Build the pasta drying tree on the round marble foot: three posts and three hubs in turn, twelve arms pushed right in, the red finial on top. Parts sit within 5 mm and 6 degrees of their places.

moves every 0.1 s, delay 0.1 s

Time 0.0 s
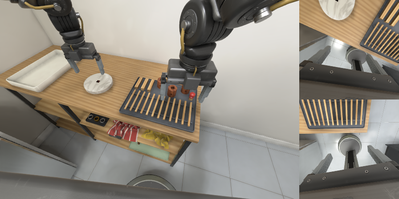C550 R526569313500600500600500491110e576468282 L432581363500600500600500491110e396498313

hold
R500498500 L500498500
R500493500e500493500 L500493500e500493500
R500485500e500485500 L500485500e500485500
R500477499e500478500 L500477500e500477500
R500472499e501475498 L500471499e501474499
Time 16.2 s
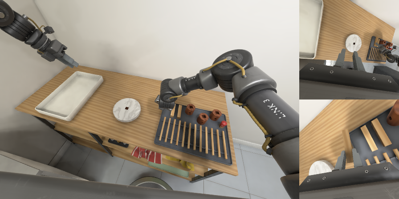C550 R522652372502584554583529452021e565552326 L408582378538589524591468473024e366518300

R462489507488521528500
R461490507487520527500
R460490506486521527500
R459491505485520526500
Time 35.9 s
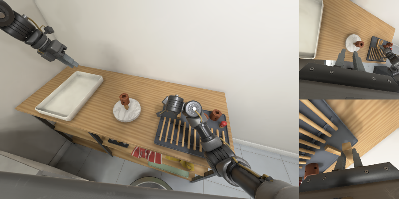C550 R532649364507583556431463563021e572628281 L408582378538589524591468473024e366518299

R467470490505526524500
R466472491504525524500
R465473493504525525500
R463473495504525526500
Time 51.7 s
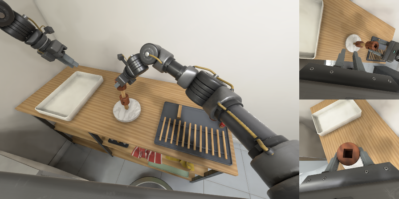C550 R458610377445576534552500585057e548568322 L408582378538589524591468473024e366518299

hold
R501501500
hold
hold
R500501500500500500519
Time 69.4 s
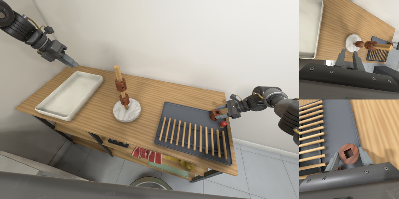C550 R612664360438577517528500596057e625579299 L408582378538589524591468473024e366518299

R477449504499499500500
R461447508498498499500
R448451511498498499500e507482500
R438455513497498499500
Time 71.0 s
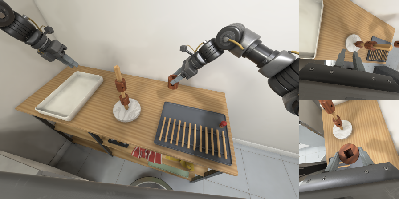C550 R528599374442581513529505596057e608552316 L408582378538589524591468473024e366518299

R435459504501504501500 Le499502500
R434459503501505501500
R435462503501505500500
R435459503502506501500
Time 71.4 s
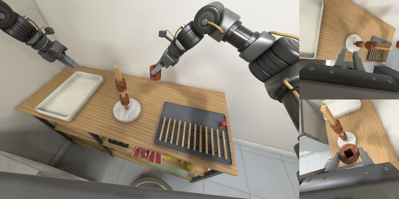C550 R507586375442580516533505594057e590542323 L408583378538589524591468473024e366519300

R435461502503506501500
R434462501503507501500
R433464500503507501500
R434474500504509502500e438476492
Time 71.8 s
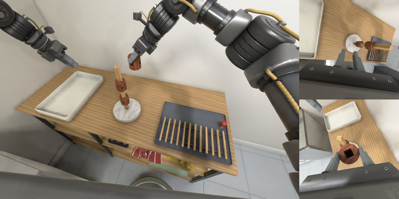C550 R478569376443579524542503591057e567531325 L408582378538589524591468473024e366518299

R438485500504510502500e445485489
R459500500503508502500
R483510500
R500512501
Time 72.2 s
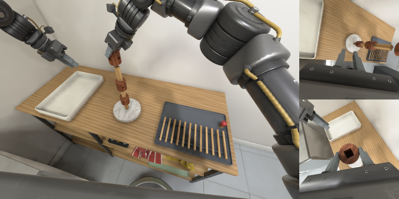C550 R458564376445577533551500586057e547524322 L408582378538589524591468473024e367518300

R504508501
R503504500
hold
R499500499
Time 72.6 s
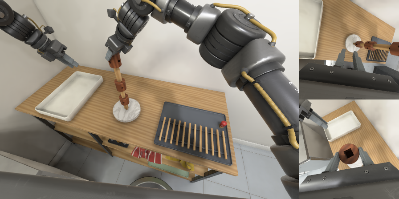C550 R458568376444576533551501586057e546527322 L408582378538589524591468473024e366518299

hold
hold
hold
R502499500
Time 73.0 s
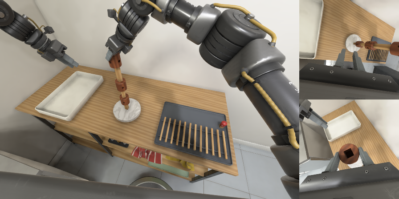C550 R458568376445577533551500586057e547527322 L408582378538589524591468473024e366518300

R502499500
hold
hold
hold
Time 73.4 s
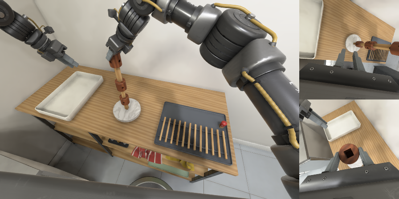C550 R459567377445577533551500586057e548527322 L408582378538589524591468473024e366518300

hold
R501501499
R500503499500501500500
R500506500
R500509500
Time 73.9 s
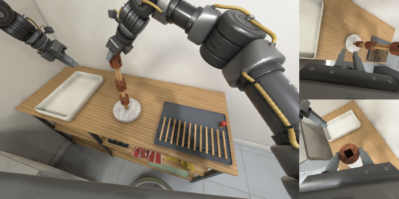C550 R459568377445577533552500586057e548527322 L408582378538589524591468473024e366518300

R501512500
R501513499
R501514499
R500513499
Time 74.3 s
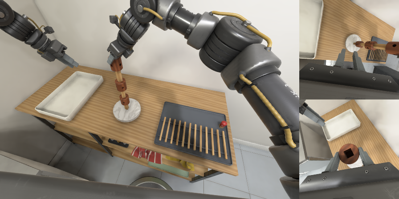C550 R459573376445577533552500585057e548530323 L408582378538589524591468473024e366518299

R500509500
hold
hold
R500503500
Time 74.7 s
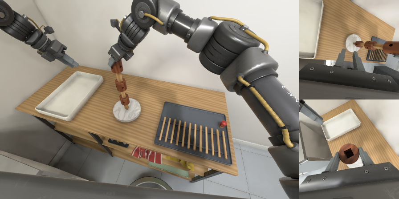C550 R459575377445576534552500585057e549533324 L408582378538589524591468473024e366518300

hold
L503507499502501500500
R499503501 L507518497506502501500
L515535493510504501500
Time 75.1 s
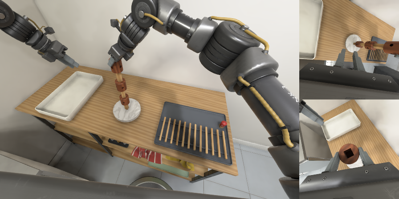C550 R459575377444576534552500585057e549533324 L409584377538589525591469472024e366519299

L523549490512505502500e483527489
L530559485512505502500e487528493
L536561483512504502500e493527499
L541559481510503501500
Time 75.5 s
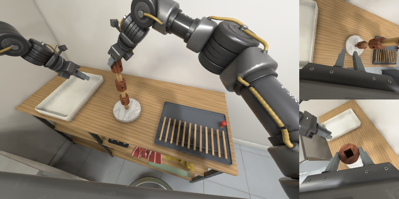C550 R458575377445576534552500585057e549533324 L418602373537586536590477463024e361528297

L544557480509503501500
L546554479507503502500
L548553478506502502500
L552550478505502502500e526528534
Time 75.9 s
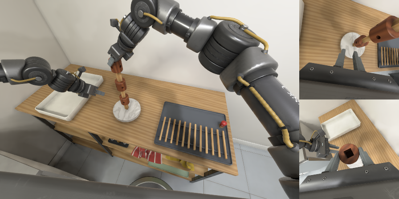C550 R458575377445576534552500585057e549533324 L434623366537582544589483457024e362538301

L554548477504501501500e532528536
L557544477502501501500
L558543477501500502500
L561540477499500502500e557532540
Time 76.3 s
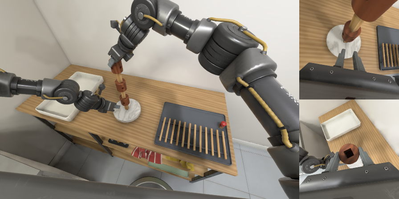C550 R458576377445576534552500585057e549533324 L454642357536581547589487455024e373550314

L562536478498499502500e566529538
L565532478496498502500e575525536
L566528477494498502500e580522530
L568524477492497502500e579526522
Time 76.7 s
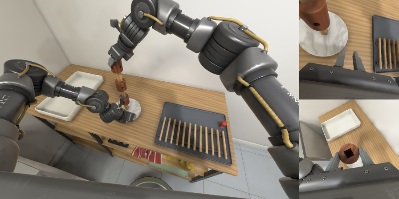C550 R458575377445576534552500585057e549533324 L478655348533583544590488457024e397561328

L568520477490497503500e578528513
L569515475486496503500e580520508
L568509474483495503500e580510503
L561505476482494503500e568504500
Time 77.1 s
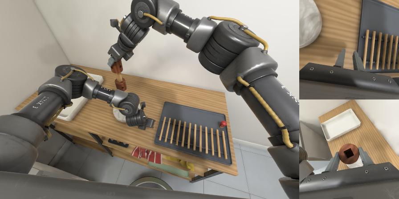C550 R458575377445576534552500585057e549533324 L504662339528590533592485463024e427570335

L546503479483494502500e549503497
L527502487487496502500
L511501494
L502500499497500500500
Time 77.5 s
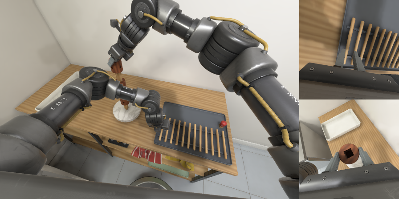C550 R458575377444576534552500585057e548533324 L519663332524596517594481473024e447571334

hold
hold
L501513501e496519495
L500524502e495528492
